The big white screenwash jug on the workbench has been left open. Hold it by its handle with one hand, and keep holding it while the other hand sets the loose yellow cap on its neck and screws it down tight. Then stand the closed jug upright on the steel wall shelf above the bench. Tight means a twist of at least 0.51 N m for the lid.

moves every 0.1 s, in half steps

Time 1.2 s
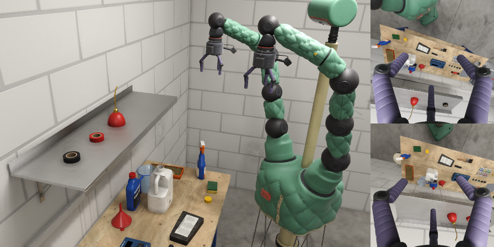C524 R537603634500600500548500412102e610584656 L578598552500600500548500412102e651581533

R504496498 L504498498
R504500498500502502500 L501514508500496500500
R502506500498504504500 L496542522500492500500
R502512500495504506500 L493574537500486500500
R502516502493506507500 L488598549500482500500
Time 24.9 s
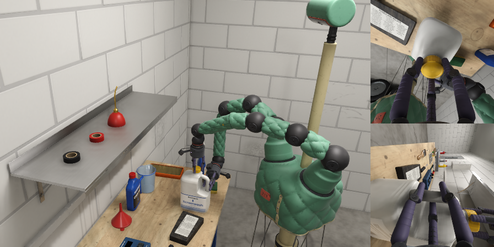C524 R540770630469516406544415471035e568672690 L523746637501600500444500583046e589650590

hold
hold
hold
L506496499500500500500
hold
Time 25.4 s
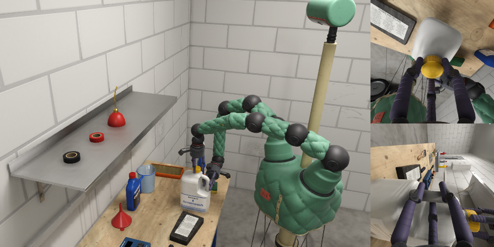C524 R540770631469516406544415471035e568672690 L523746637501600501443500582046e589651590

hold
hold
L504496498500502500520
hold
hold
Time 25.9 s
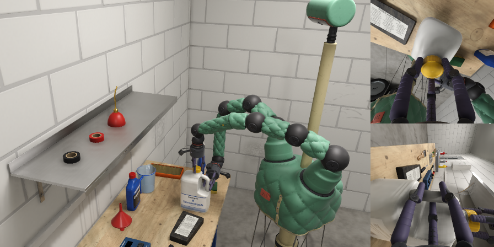C524 R540770631469516406544415471035e568672690 L523746638501600501443500582046e589651590

hold
hold
hold
L504490496500502502500
L505464494498506504500
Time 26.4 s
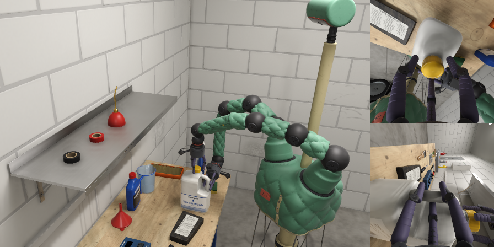C524 R541770631470516406544415471035e568672690 L523745637501600500444500583066e589651590

L507436487
L515416465
L528416438
L540430409
R502490500 L548446396
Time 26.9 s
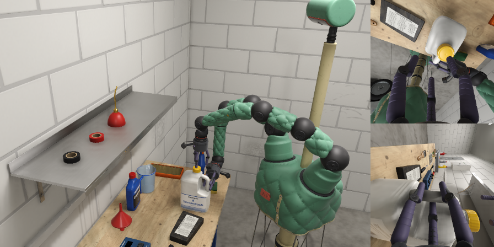C524 R540770631470516406544415471035e568672690 L527730626499600500446500584066e593634583

R502470500 L547462398498500500500
R502446504 L540470415
R499420508 L527480446
R497402512
R495386514501500508500 L509496493
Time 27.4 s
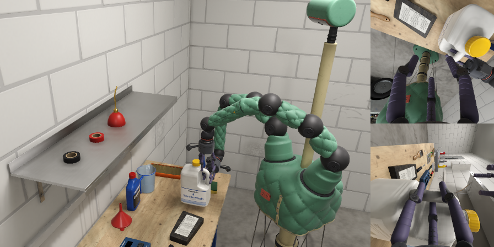C524 R540759632470518406542414470035e569661690 L532726613499600499446500584066e597621571

R493374515
R492366519
R492362521499502508500
R490360523
R488360525499502508500
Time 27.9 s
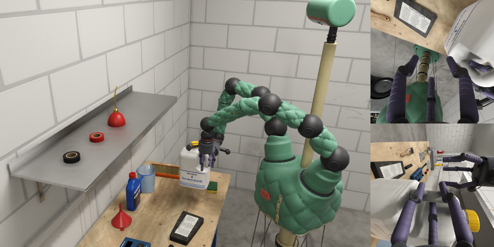C524 R537729637468518407542414469035e575635686 L532726613500600499446501584066e597621572

R488360525499502508500
R490360523501504510500
R490360521
R492358519501504508500
R492358517499506508500
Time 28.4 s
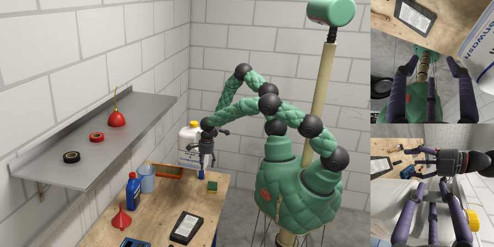C524 R534700642466518408541415468035e585612677 L532726613500600499446501584066e597621572

R495368516499506508500
R497406510
R500450504501502508500
hold
hold
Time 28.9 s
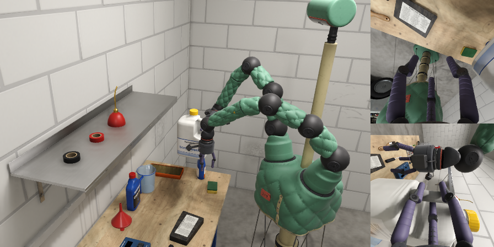C524 R533687643463517409541415468035e593602671 L532726613500600499446501584066e597621572

hold
hold
hold
R506492499
R508492499 L506494499
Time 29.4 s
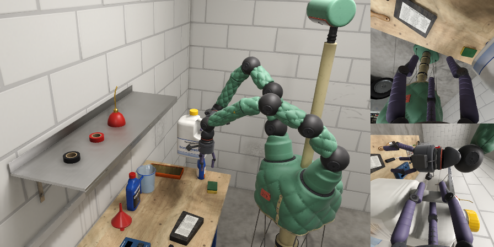C524 R533687643463517409541415468035e593602671 L532726613500600499446501584066e597621572

hold
hold
hold
R504486500
R502448504501504506500
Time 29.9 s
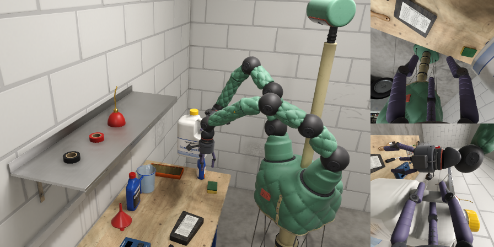C524 R533687643463517409541415468035e593601671 L533725613500600499446501584066e597621572

R499402506501506506500
R499368508503510510500
R501356506503510510500 L506496497
R499356506501510510500
R499356508501510508500
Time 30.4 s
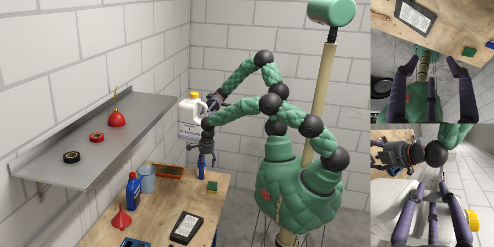C524 R532660645457517412539415464035e606590659 L533725613500600499446501584066e598621572

R497356508501512508500
R497356508501512510500
R499356506501512510500
R499356506501512510500
R495356506503512508500
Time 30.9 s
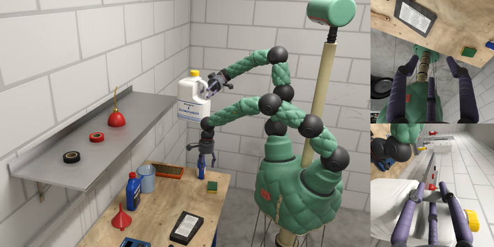C524 R531631647449517416536415461035e620582646 L533725613500600499446501584066e597621572

R487358509503512508500
R465368515503510508500
R442382523501510510500
R413412530501508508500
R394438535501506508500
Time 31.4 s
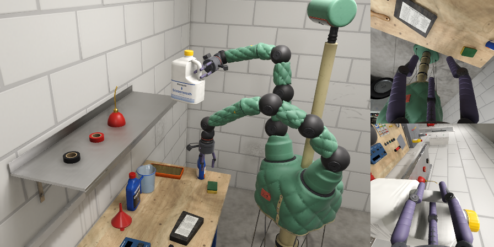C524 R519607651443517419534416458035e623581645 L533725613500600499446501584066e597621572

R382466536
R376484535
R374496535
R376498535
R376500537
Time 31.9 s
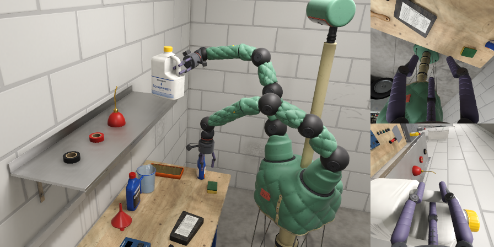C524 R491606659443517419534415459035e603588660 L532725613499600499446501584066e597621572

R376500537
R380500535
R391504532
R415514525
R442526517
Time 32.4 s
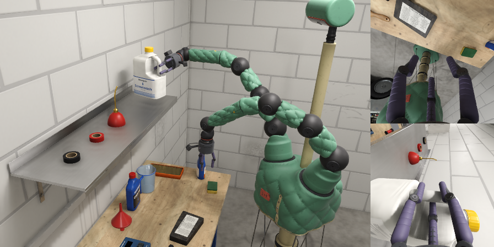C524 R468608666443517420534416458035e579603670 L532726613500600499446501584066e598620571

R473520508
R496508504
hold
hold
hold
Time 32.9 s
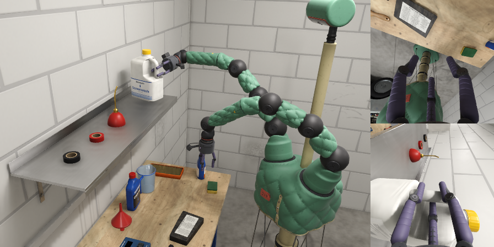C524 R464612667442516420534415458035e576606671 L533725613500600499446501584066e598620571

hold
R504492498503500506500
hold
L504498498
hold
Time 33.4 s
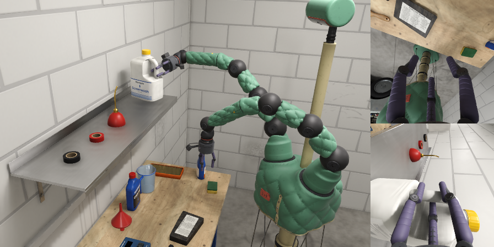C524 R464612667442516420534416458035e575606671 L532726613500600499446501584066e598620571

hold
R506492499
hold
R506492499503500506500
hold
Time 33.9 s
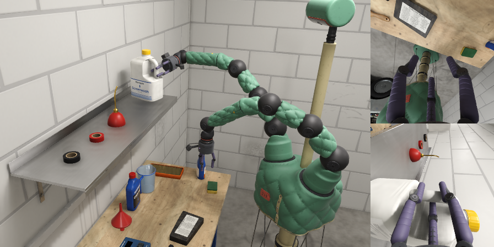C524 R463612668442516420534416458035e575606671 L532726613500600499446501584066e597621572

R506492499
R506496499
R506500499
R506504499
R508504499
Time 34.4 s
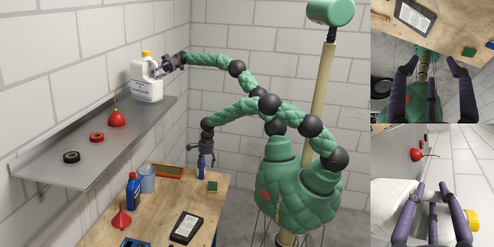C524 R463614668442516420534416458035e575606671 L532726613500600499446501584066e597621572

R508504499
R508504499
R506504499504500504500
R506504499
R506504499
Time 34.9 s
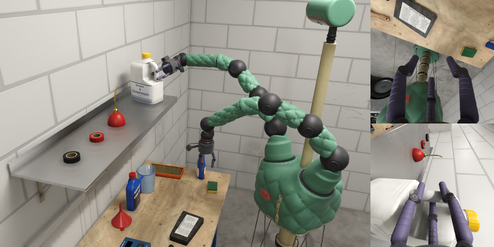C524 R463617668442517420533416458035e576606671 L532726613500600499446501584066e598621572

R506504497
R508504497
R506508497
R504512498502500504500
R504492498504500504500
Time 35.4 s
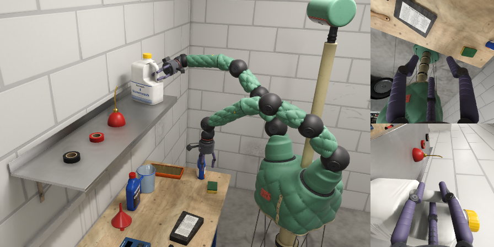C524 R464617668442516420535416458035e576606671 L533726613500600499446501584066e597621572

R502492498502500502500
hold
hold
hold
hold
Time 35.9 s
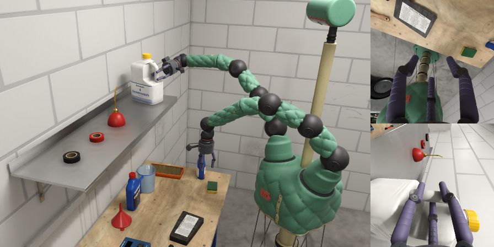C524 R464617668442516420534416458035e576606671 L532726613500600499446501584066e597621572

R506492497
hold
hold
hold
R506496499500500500521
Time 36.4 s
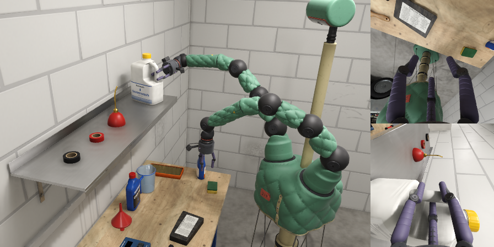C524 R464617668442516420534416458035e576606671 L532726613500600499446501584066e597621572

hold
hold
R506496497
hold
hold
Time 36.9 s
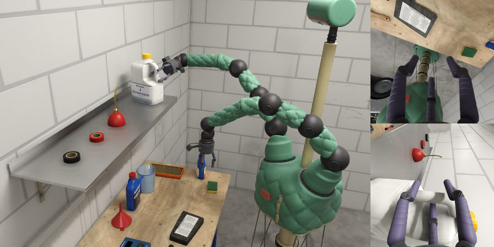C524 R464617667442516420534416458056e576606671 L533726613500600499446501584066e597621572

R504500500
R514496517
R531490539500500498500
R549484561
R560482574
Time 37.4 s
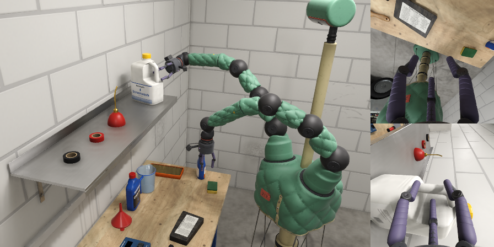C524 R469616675442517420533415458056e577606673 L532726613500600499446501584066e597621572

R567480580
R567480582
R563480578
R554482567
R540488546
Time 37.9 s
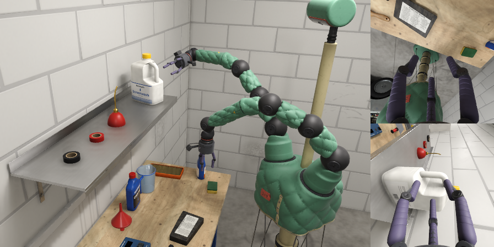C524 R480613690442517420533415458056e580608679 L532726613500600499446501584066e597621572

hold
R512494505
hold
hold
hold
hold
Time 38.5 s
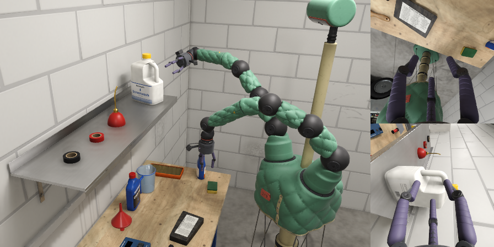C524 R482612693442517420533415458056e581609680 L532726613500600499446501584066e597621572

hold
hold
hold
hold
hold
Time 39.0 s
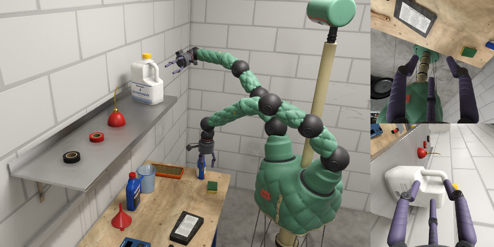C524 R482612694442517420533415458056e581609680 L532726613500600499446501584066e597621572

hold
hold
hold
hold
hold
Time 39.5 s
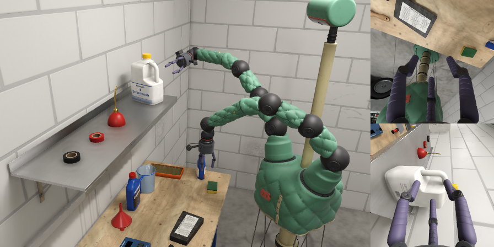C524 R482612694442517420533415458056e581609680 L532726613500600499446501584066e597621572

done
